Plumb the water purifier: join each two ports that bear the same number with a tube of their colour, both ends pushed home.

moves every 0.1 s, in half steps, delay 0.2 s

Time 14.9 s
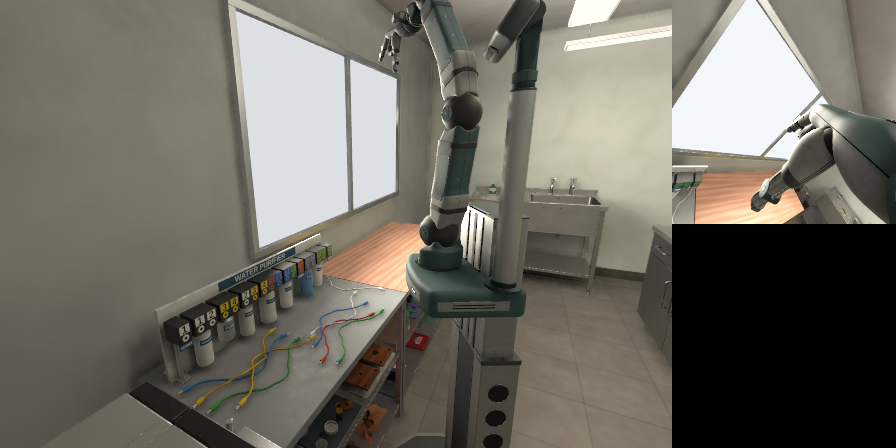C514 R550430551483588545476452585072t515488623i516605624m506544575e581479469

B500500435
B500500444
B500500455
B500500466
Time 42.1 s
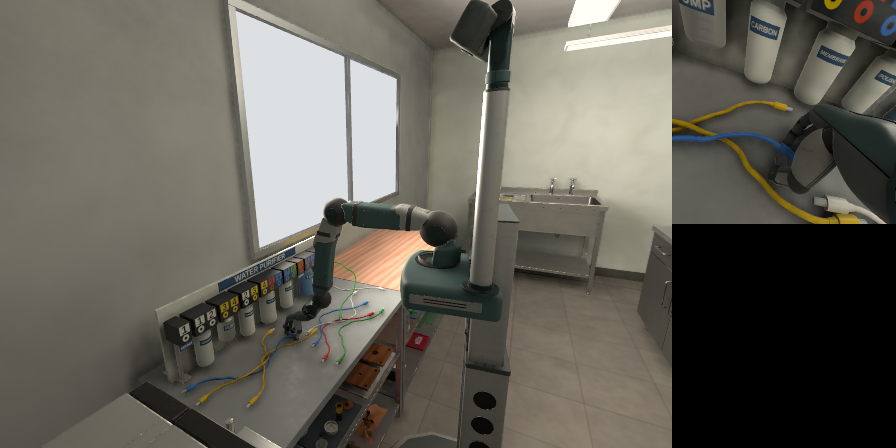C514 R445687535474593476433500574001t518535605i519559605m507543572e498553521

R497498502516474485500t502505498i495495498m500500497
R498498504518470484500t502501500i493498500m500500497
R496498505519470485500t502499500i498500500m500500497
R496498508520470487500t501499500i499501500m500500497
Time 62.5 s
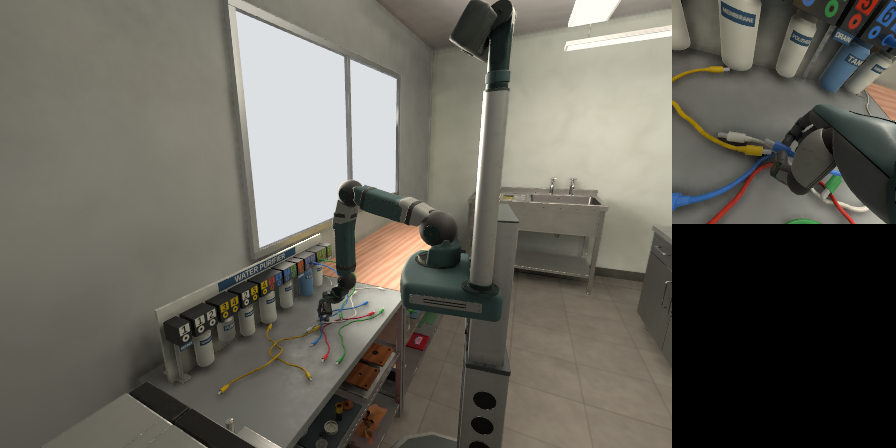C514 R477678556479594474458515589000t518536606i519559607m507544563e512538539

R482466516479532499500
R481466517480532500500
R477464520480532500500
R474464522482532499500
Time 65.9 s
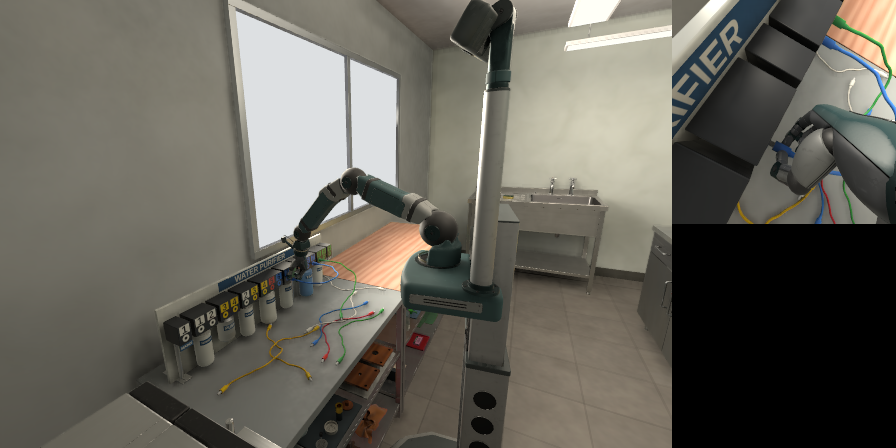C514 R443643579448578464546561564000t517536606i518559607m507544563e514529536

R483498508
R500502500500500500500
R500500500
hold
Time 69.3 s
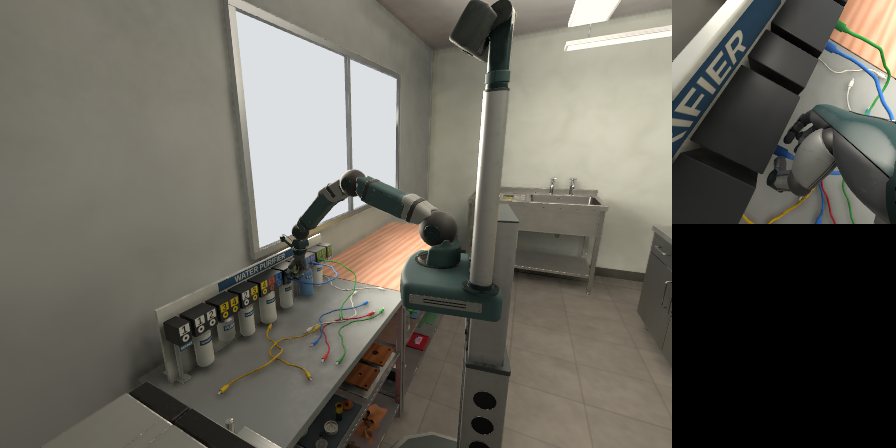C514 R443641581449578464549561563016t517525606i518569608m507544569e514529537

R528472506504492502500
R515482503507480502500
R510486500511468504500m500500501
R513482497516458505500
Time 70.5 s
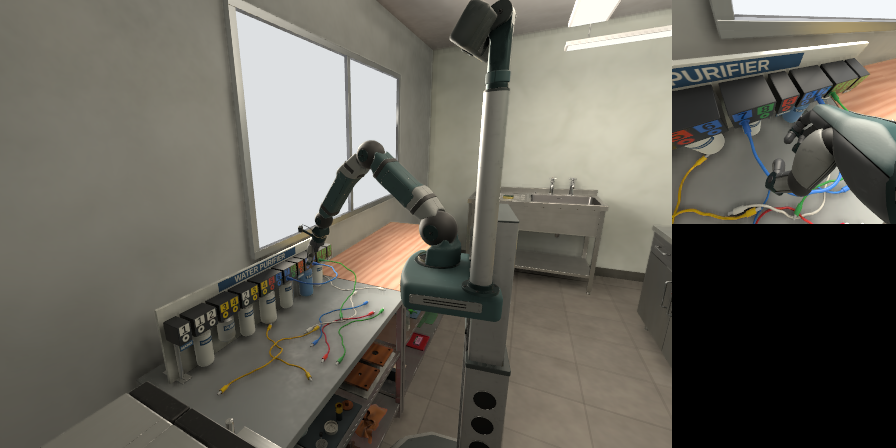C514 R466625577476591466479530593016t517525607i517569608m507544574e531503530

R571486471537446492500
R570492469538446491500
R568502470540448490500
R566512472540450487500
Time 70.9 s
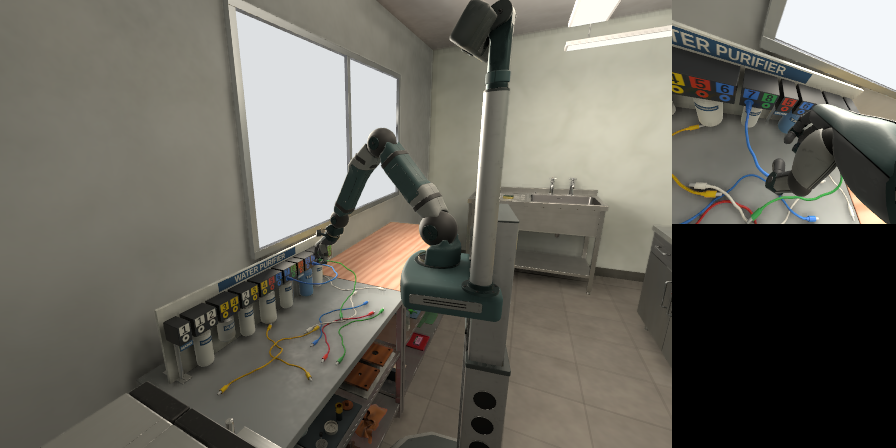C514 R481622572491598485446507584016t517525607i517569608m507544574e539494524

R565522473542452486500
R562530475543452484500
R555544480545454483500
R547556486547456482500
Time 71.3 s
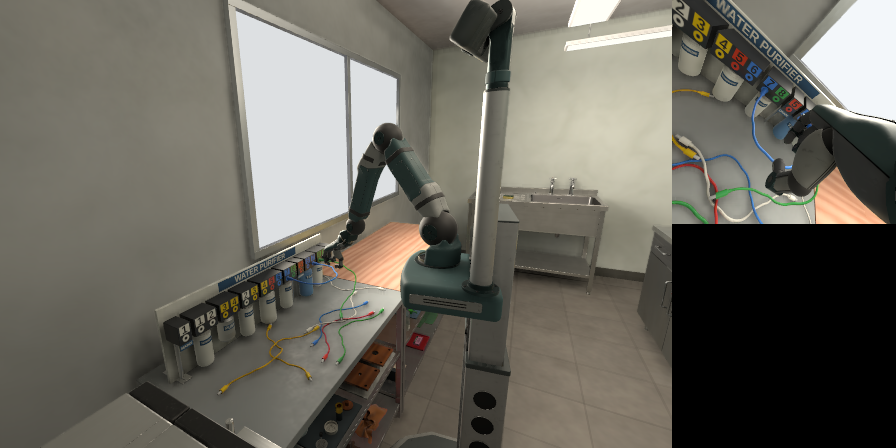C514 R494625567500599514420492560016t517525607i517569608m507544574e542493523

R535572493547458482500
R524586499547458479500
R507604510547460479500
R493612518547462479500
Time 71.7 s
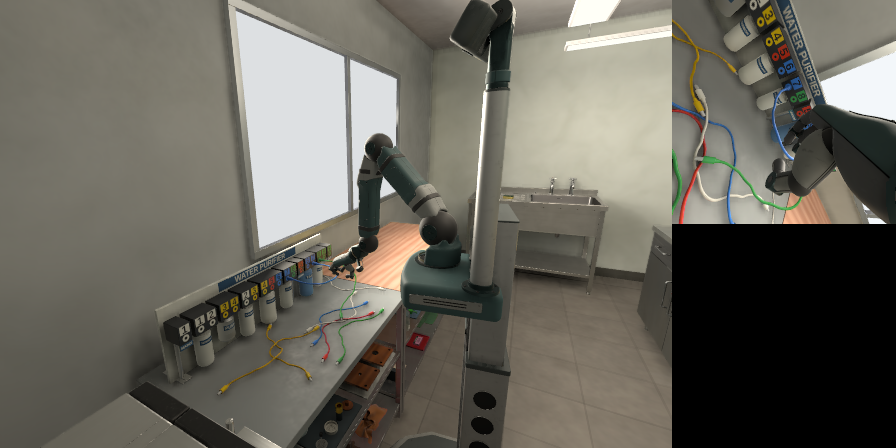C514 R502636566504591542407488534016t517525607i517568608m507544574e536500530

R483606518542466483500
R479588516535472486500
R481564512525480491500
R488544507517488492500
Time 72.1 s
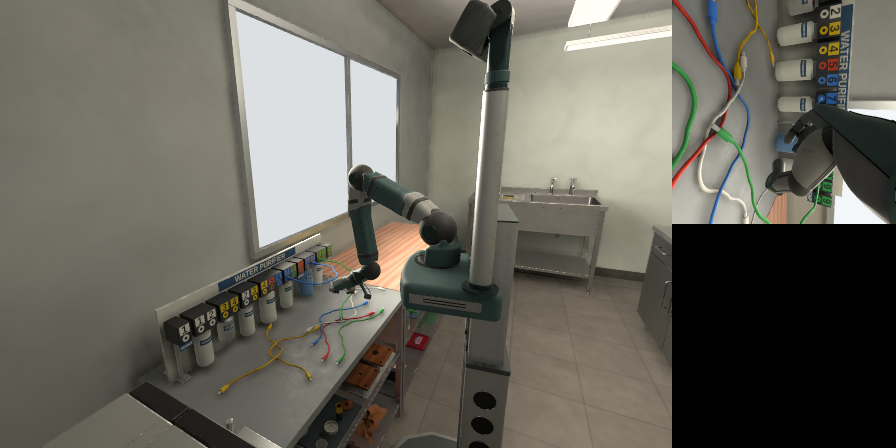C514 R500659571500571570400497504016t517525607i517568608m507544574e520532545

R492524503508494497500
hold
hold
R499498498500500500500
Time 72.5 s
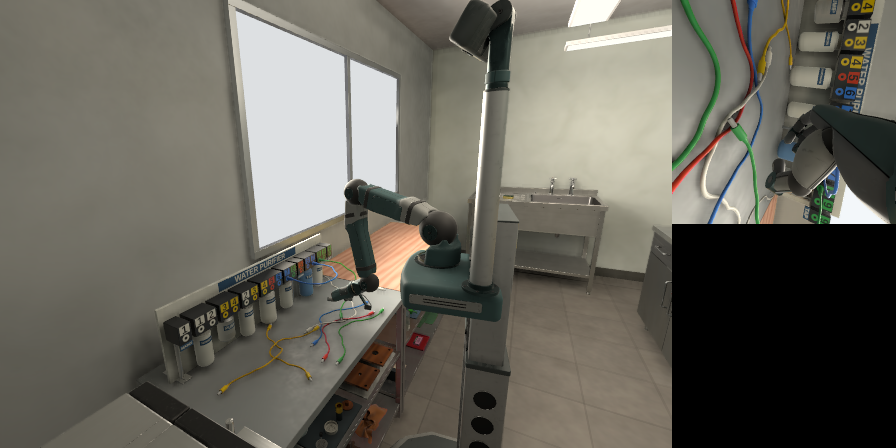C514 R498665572498566575400500498016t517525607i517568608m507544574e517540546

R499502498
R500520497
R502540493500498500500
R502548493
R501542494
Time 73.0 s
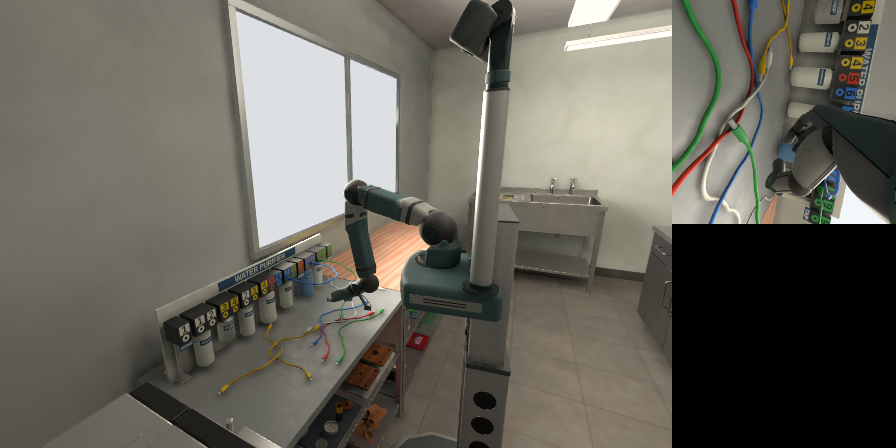C514 R498668572498566575400500498016t517525607i517568608m507544574e516544546

R500526497
hold
hold
hold
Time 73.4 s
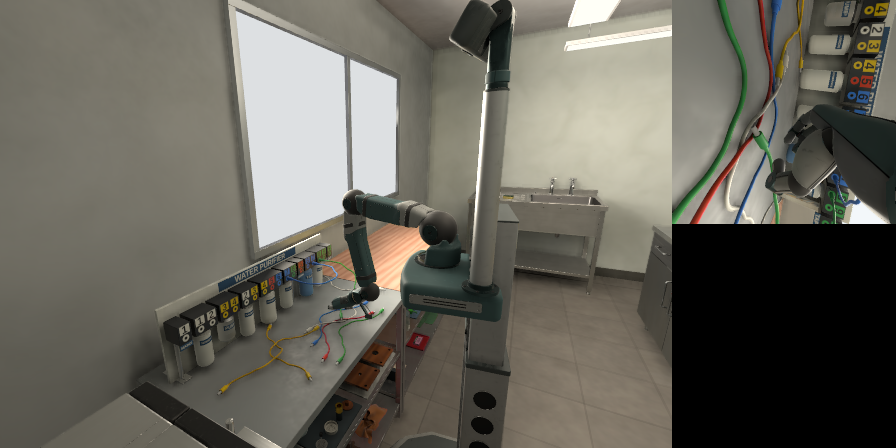C514 R498675571498565576400500497016t517525607i517568608m507544574e515551547

R500510497t501503499i500498499
R501522492t501510497i501491497m500500498
R501532492t500504499i500497499m499500500
R502532496t501510496i502491496m500500498
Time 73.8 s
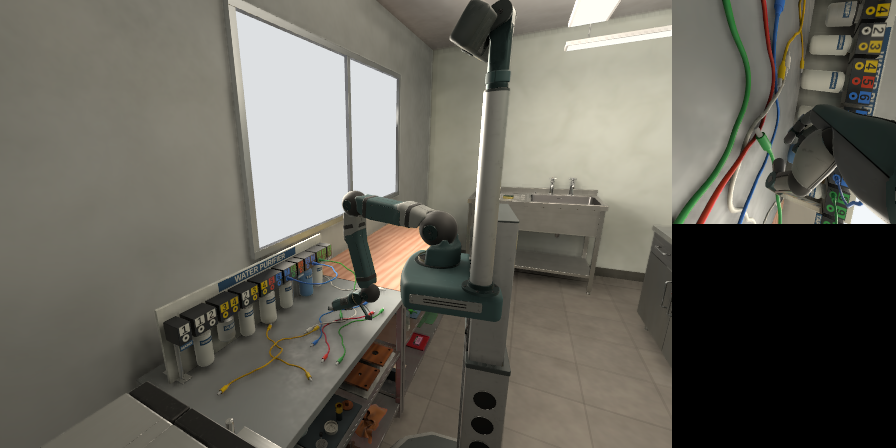C514 R498677570497566575400500497012t517528606i517566607m507544574e515553547

R500524500t500498501i500499501m500500501
R500516500t501504498i501493498m500500499
Rt500495503i499505503m500500502
Rt500497502
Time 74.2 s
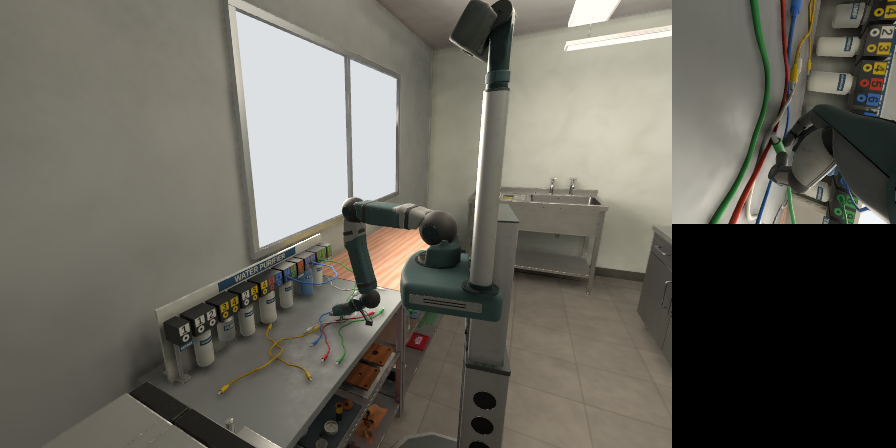C514 R498682570497566575400500497004t518532605i518560606m506543573e514558547

hold
hold
hold
hold
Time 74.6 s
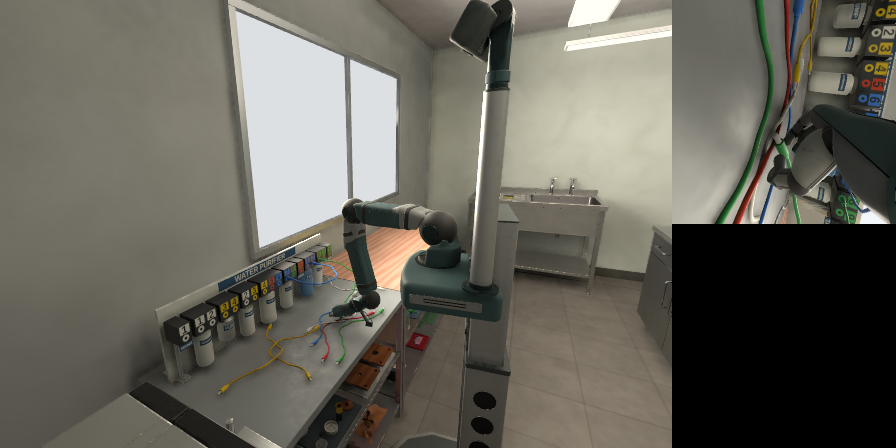C514 R498682570497566575400500497009t518530607i518565608m506544574e514558547

hold
R500502500t500503500i500497500
Rt500505498i500496498m500500499
R500502500494502499500t500502500i500497500m499500500
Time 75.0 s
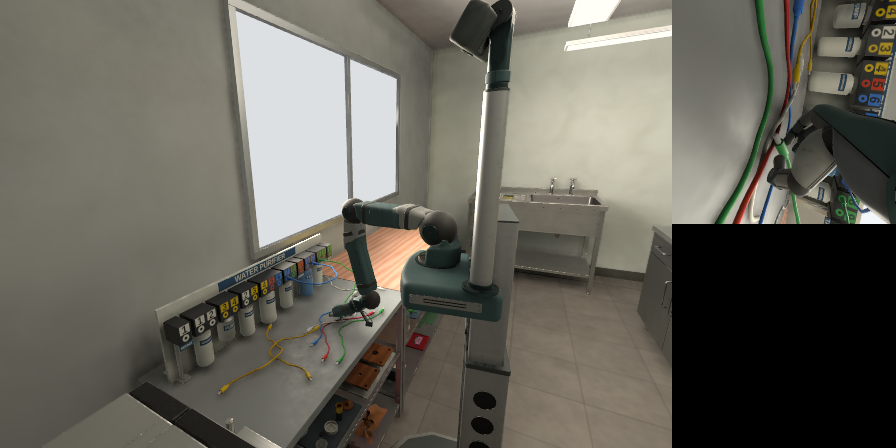C514 R498682570497566575400500497009t518530607i518565608m506544574e514558547

R500502500487506500500t501505498i501495498m500500498
R497500500477512500500t500499501i500501501m500500501
R494500499470516500500t500503498i500496498m500500499
R492500499467520503500t500505497i501493497m500500497
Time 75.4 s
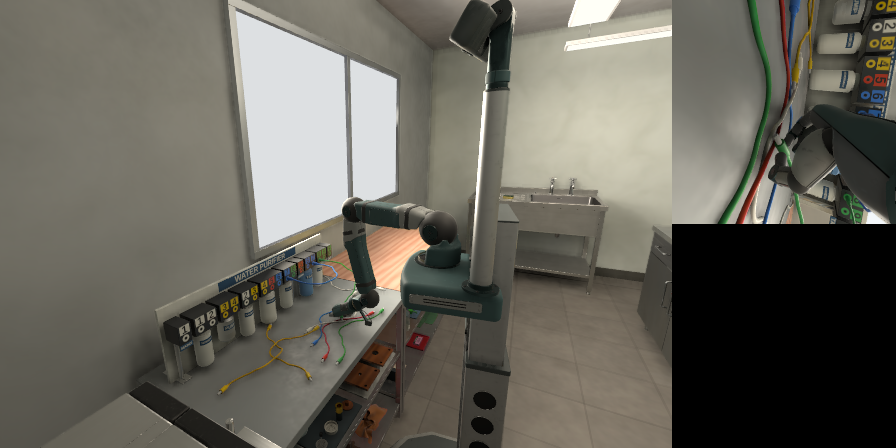C514 R498683570500572570400500501003t518534606i518561607m506543573e515556547

R490500497467522503500t500504498i501494498
R489500496468522504500m500500497
R489500496468524504500t500501500i500497499m500500497
R488502494469524506500i500498499m500500497
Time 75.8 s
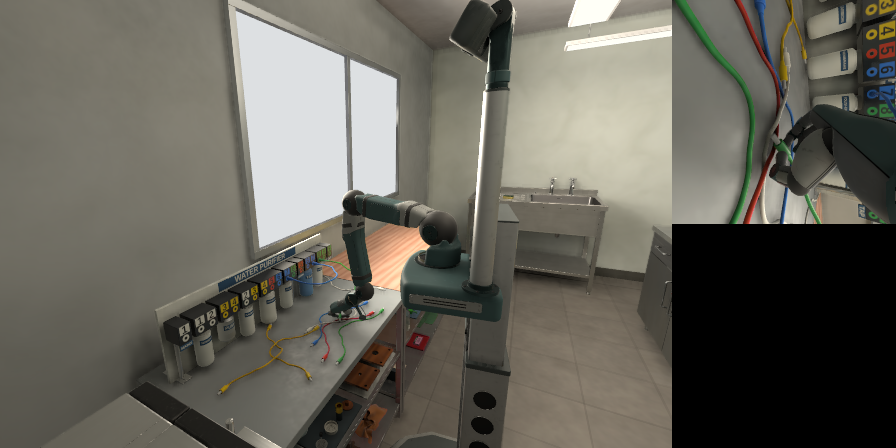C514 R497684568508586551401500516002t518535605i518559607m506543570e515549547

R486500495472526506500t500500501i500499500m500500497
R486500495473526508500m500501498
R486500495475528509500i500500499m500500501
R486502495476530511500t501500500i500500499m500500502
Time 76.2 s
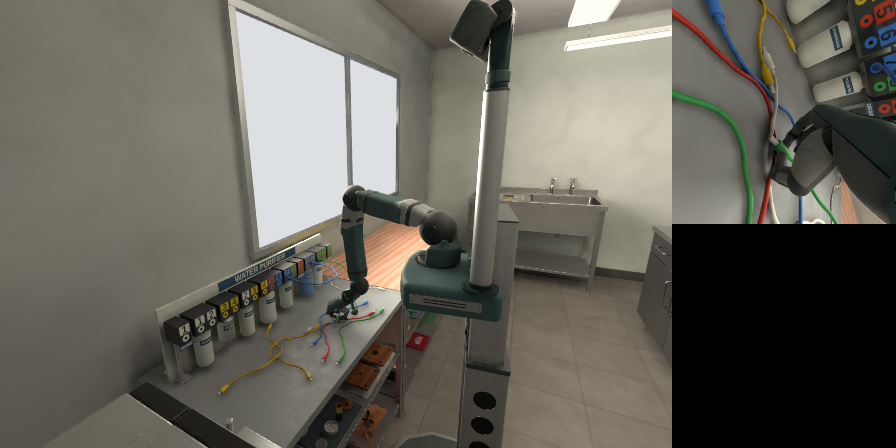C514 R494684567511595531406500533003t517534606i518560608m506544567e516545546

R489502496477530513500m500500503
R489502496479530511500i500500501m500500503
R491502494480530513500
R492502496481530515500m500500502
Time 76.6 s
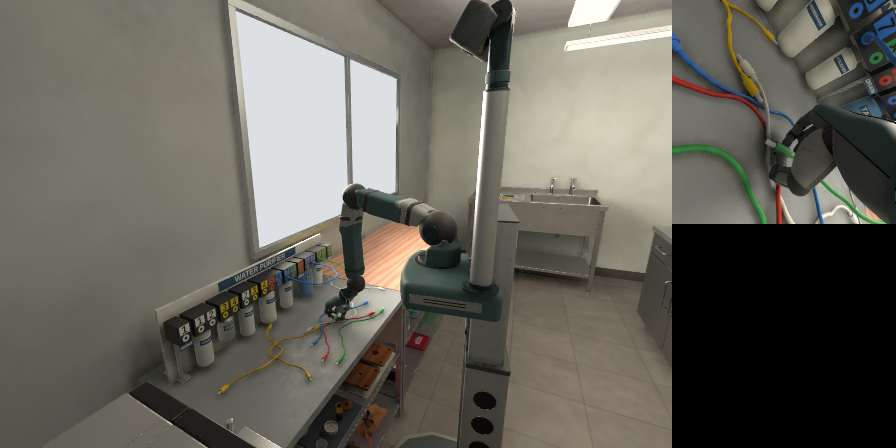C514 R492685565508599513415500552004t518533606i518560607m506544569e516544545

R492504496481532515500m500500502
R493504498482532516500t500499500
R495504496482532516500
R496502498485530517500
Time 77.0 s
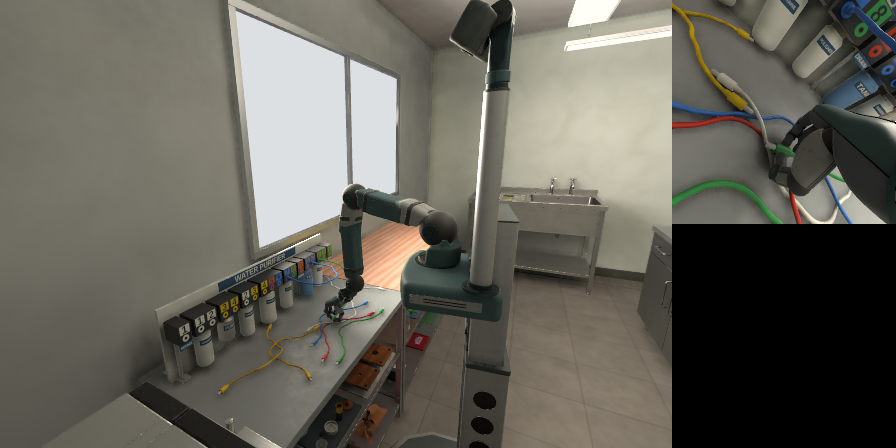C514 R490685564498600498429500570004t518533606i518561608m506543572e515545546

R496502498486530518500
R497504500487530520500
R499504498487528520500t500501500m500500501
R500502500493518513500
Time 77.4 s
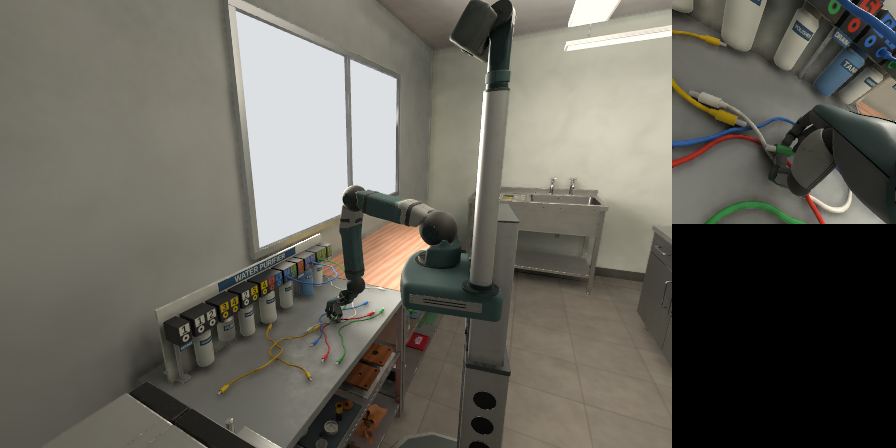C514 R488686563484598490445500584005t517532606i518561608m506543572e515547546

R500502500496508505500
hold
hold
R501500502
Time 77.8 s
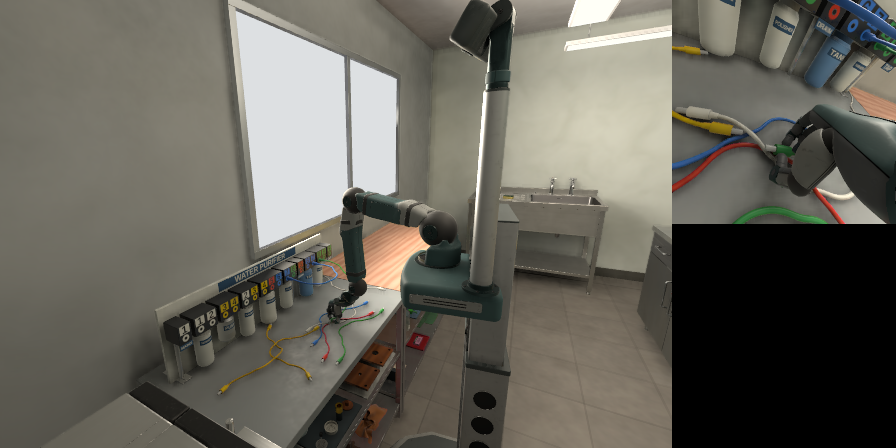C514 R488686563478597488453500588005t517532606i518561608m506543573e515548546

hold
hold
hold
hold
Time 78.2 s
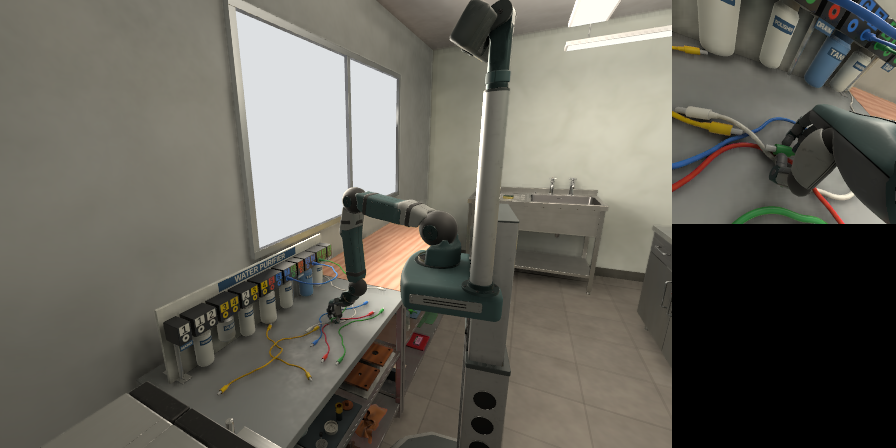C514 R488686563478597488453500588005t517532606i518561608m506543573e515548546

Rt501499500i500501499
Rt500495502i499504500m500500501
Rt500493502i499507500
Rt500493500i499507500m500500501
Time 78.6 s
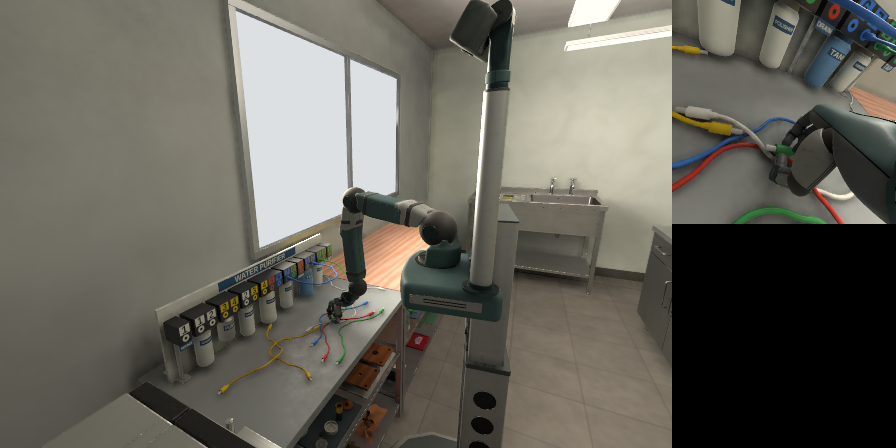C514 R488686563478597488453500588007t517531606i518562608m506543573e515548546

hold
Rt500496499
hold
Ri500499500
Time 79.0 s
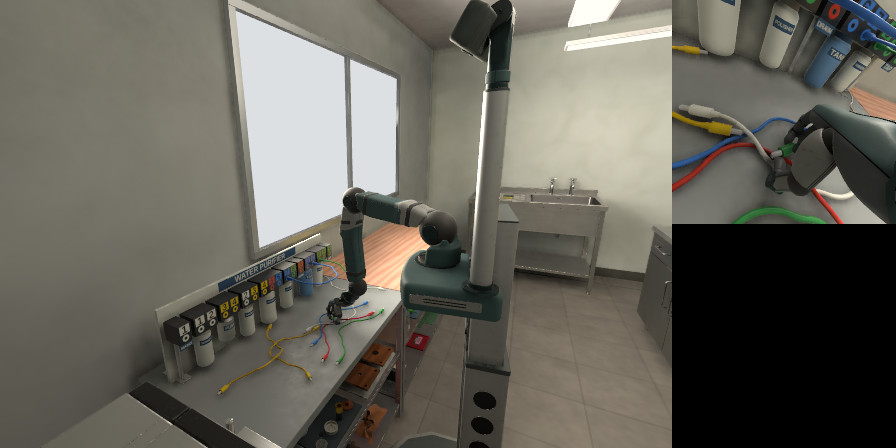C514 R488686563478597488453500588016t517525606i517569608m506543574e515548546

R500500500502494496500
R500498500506486491500
R497496500510478487500t500500501
R497496500512472483500
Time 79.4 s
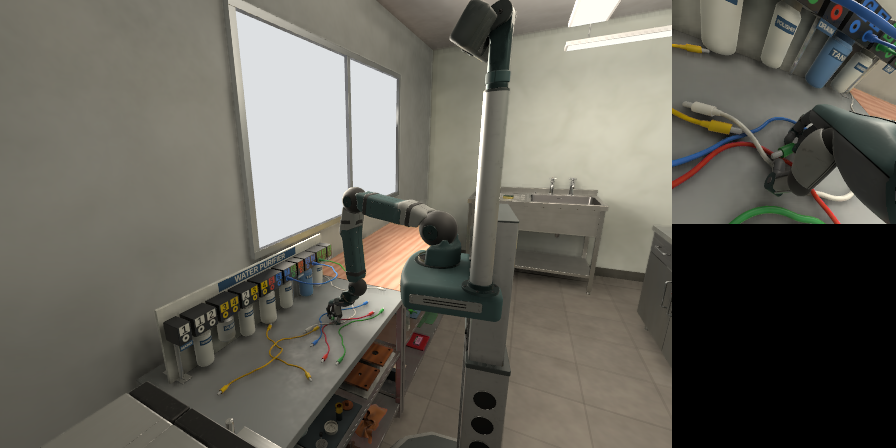C514 R488686563481598489449500586017t517524606i517569608m506543574e515547546

R500498500514470482500t500501501
R500500500514470482500t500501500
R498500501515470483500
R497498500516470485500
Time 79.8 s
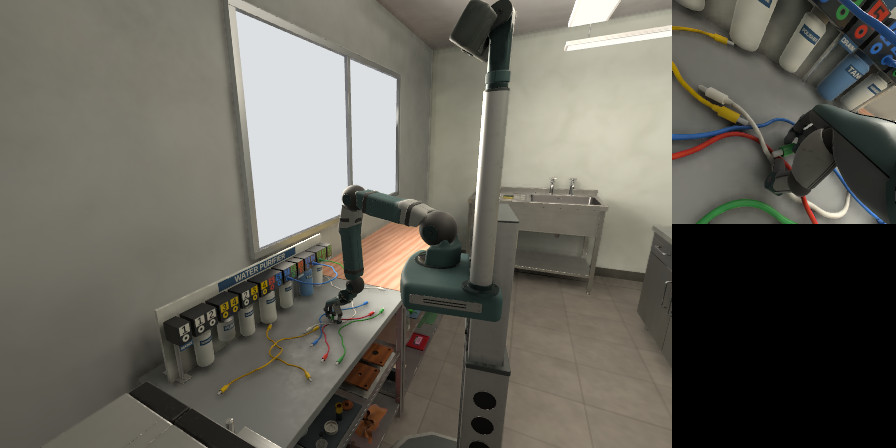C514 R489686563495600495433500574016t517524607i517568608m506543574e515545545

R499498498517470487500
R499500498517470487500
R499500498517470487500
R499500498519470488500
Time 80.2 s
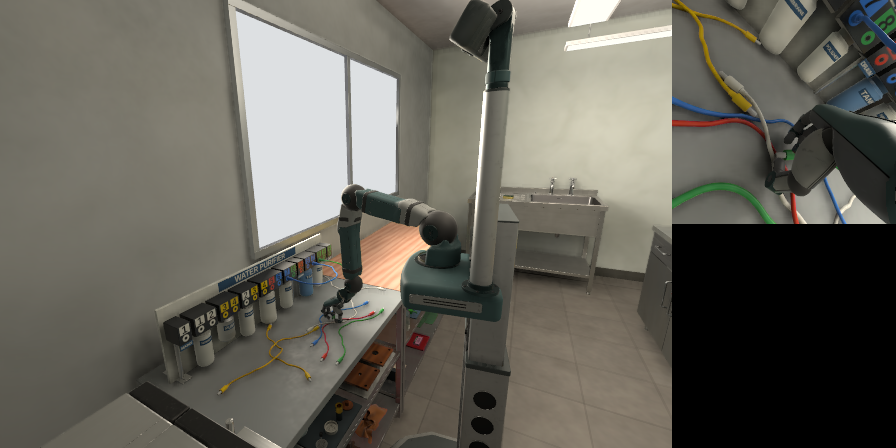C514 R489685564505600507418500558016t517525606i517568608m506543574e514545544

R499498498520470490500
R500500500520470490500
R498500501521470491500
R499500498522472493500
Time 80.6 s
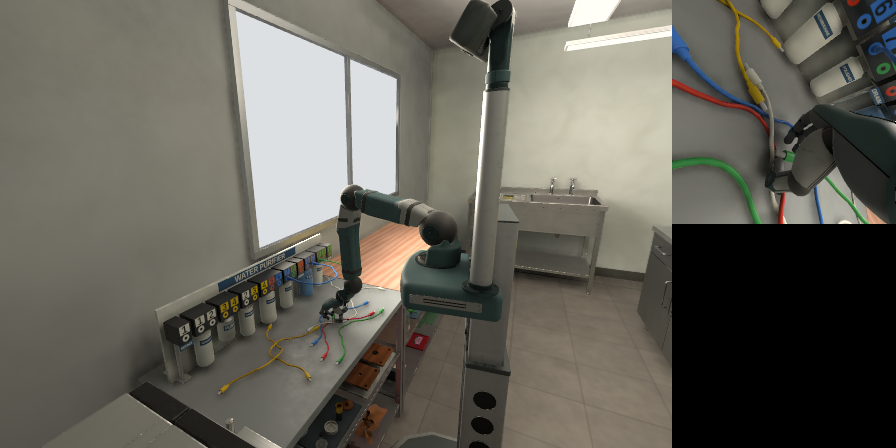C514 R489685564509597522408500539016t517525606i517568608m506543574e513545543

R499500498524472495500
R499500498525472493500
R502500499526474495500
R500500497528474497500
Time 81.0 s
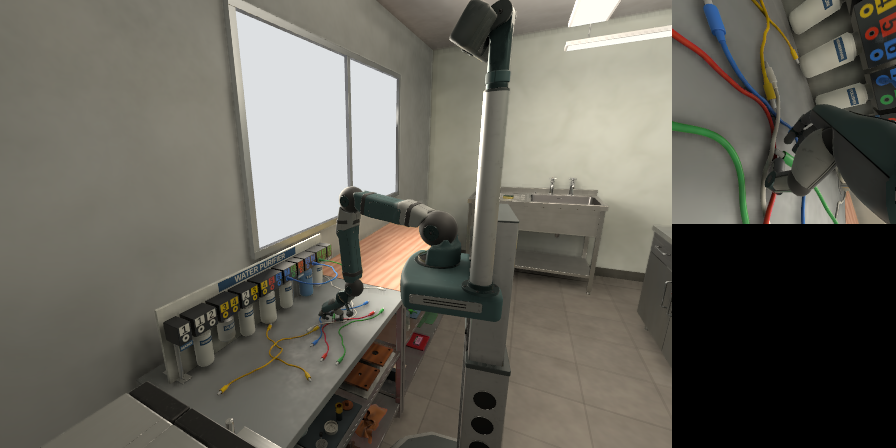C514 R488685565508591540402500519016t517525606i517568608m506543574e512547542

R500500497529476498500
R500498497527478499500
R505486496519486498500
R511468494
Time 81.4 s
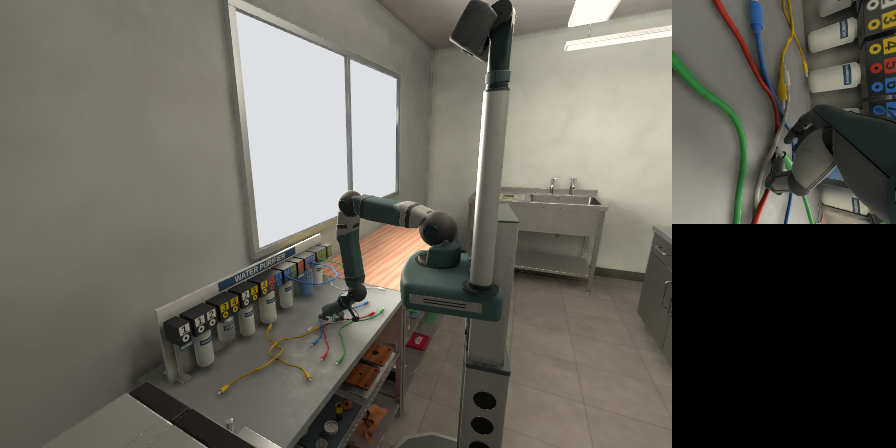C514 R488684565501582558400500502016t517525606i517568608m506543574e511551542

R520444490
R525428486500502500500
R514424495
R495430506
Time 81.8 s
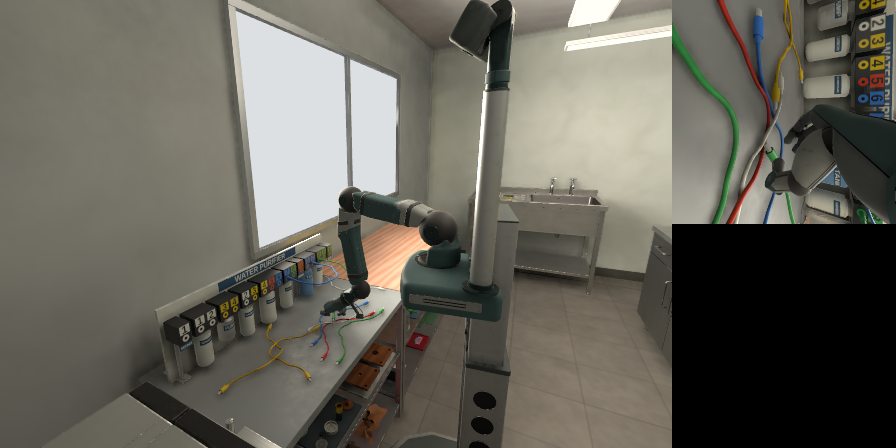C514 R491674563500580561400500500016t517525606i517568608m506543574e512542541

R479458516
R473486518
R480502513500500500500
hold
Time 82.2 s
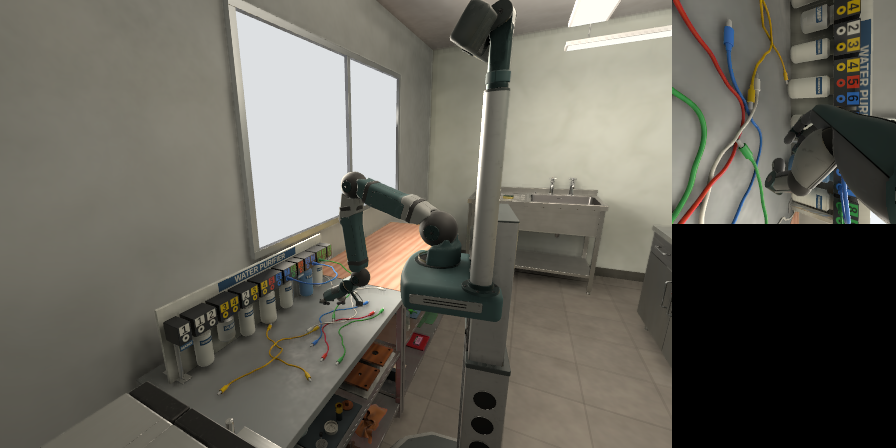C514 R489665565500580560400500500016t517525606i517568608m506543574e514533539

hold
hold
R503526513508498501500
R507548525516496501500
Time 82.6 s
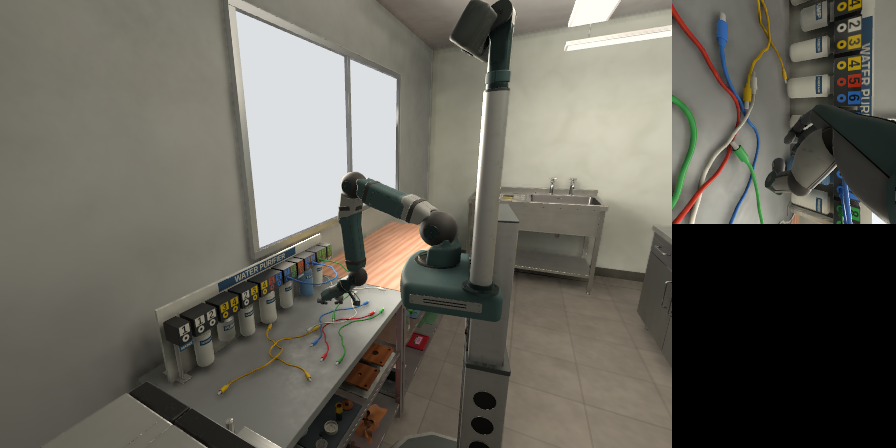C514 R488665566500580560400500500016t517525606i517568608m506543574e514533539

R507560525516496501500
R504550515510496500500
R502532506
R501510502503500500500
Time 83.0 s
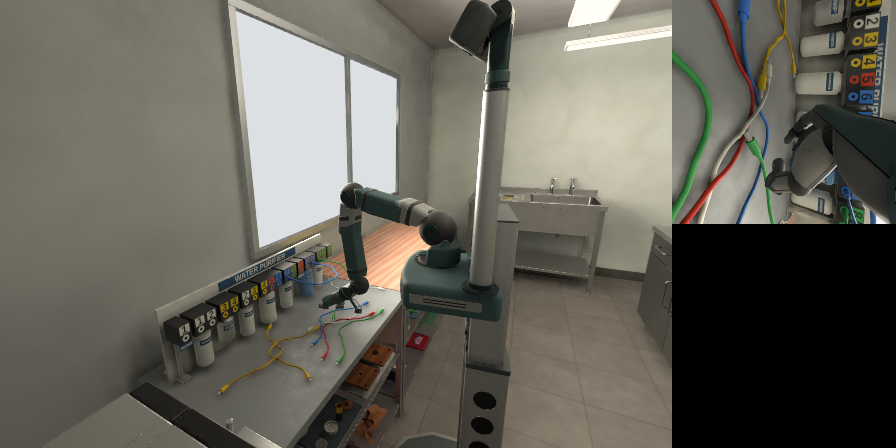C514 R489675570498574567400500497016t517525606i517568608m506543574e513546543

hold
R500500500
Rt500504500i500496500
R503506498493504500500t500505498i501495498m500500499
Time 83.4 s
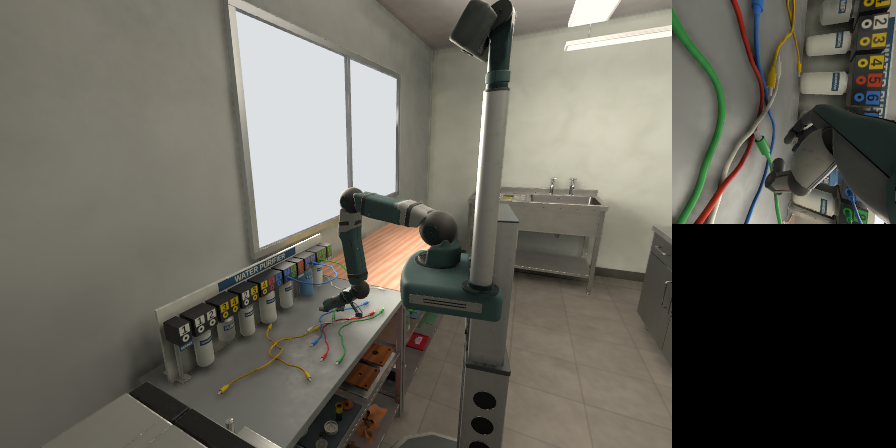C514 R489677570498573568400500497016t517525606i517568608m506543574e513548543

R506510498487508500500t500504500i500497500m500500501
R504522499489508499500t500506498i501494497m500500499
R503532500494504499500t500500501i500500501m500500501
R502532499t500504498i501494498m500500499
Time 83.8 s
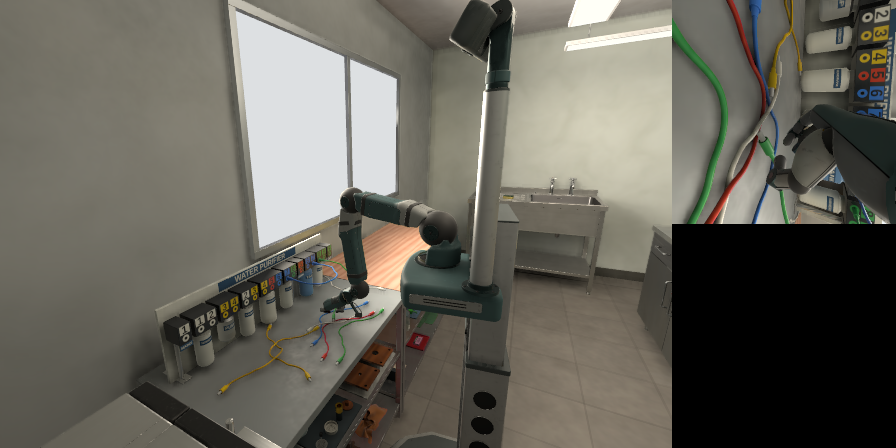C514 R489679570500577564400500501009t517530606i518564607m506543574e513548544

R502524499t500498501i499502501m500500501
hold
hold
Ri500502501
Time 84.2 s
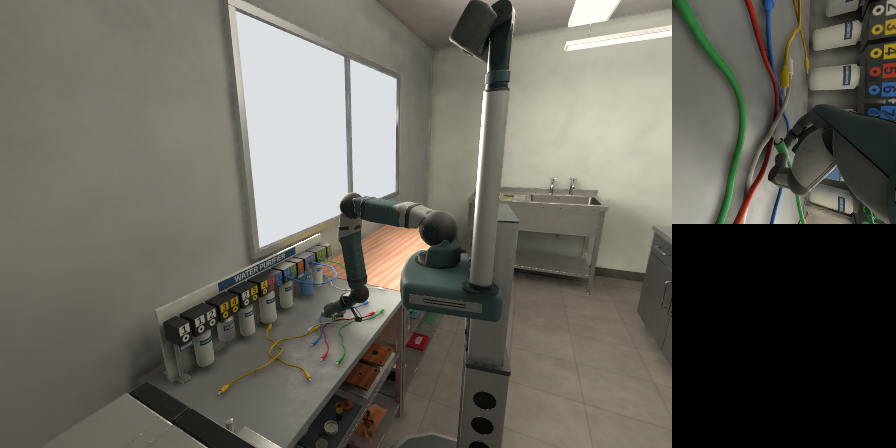C514 R490684570501578563400500501006t517531605i518562607m506543574e513552544

hold
Rt500501500i500500501
Rt501505498i501496498m500500499
Rt500502500i500497500m500501500
Rt501506498i501494497m500500498
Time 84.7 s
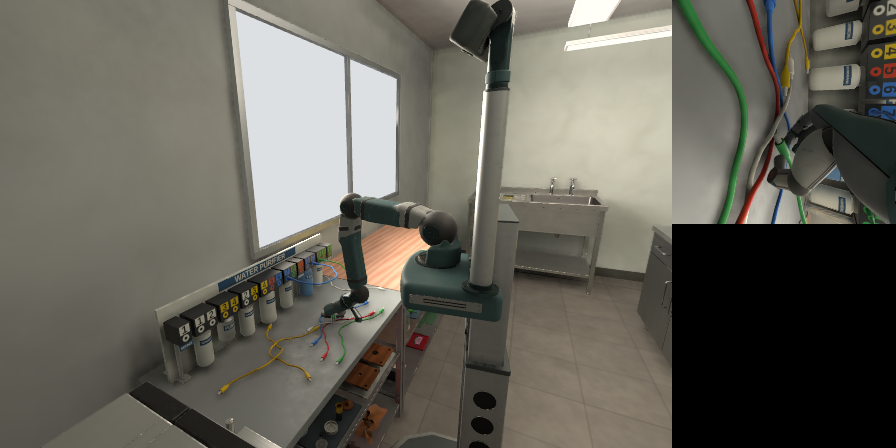C514 R490684570501578563400500501009t517530606i518564608m506543574e512553544

Rt500499501i500501501m500500501
Rt500504498i500495498m500500499
Rt501505498i501494498m500500497
R500500500494504499500i501494498
